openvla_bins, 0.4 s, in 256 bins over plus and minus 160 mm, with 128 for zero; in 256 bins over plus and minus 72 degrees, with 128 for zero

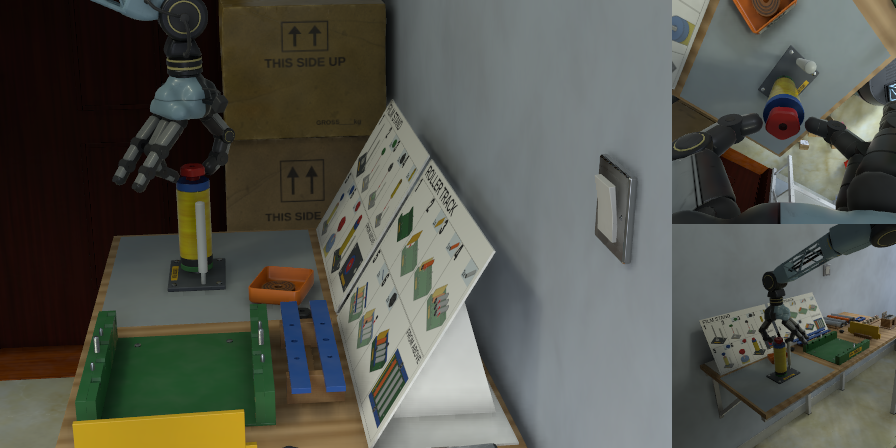R -253 -88 1954, 2 95 32, -74 23 -63, 54, tips 0 -40 162, 30 125 157, 0 37 164, -30 124 157. Camera 723, -1 -95 -32

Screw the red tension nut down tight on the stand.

128 129 127 127 63 106 89 128 128 128 128 128 128 128 128 128 128 128 128
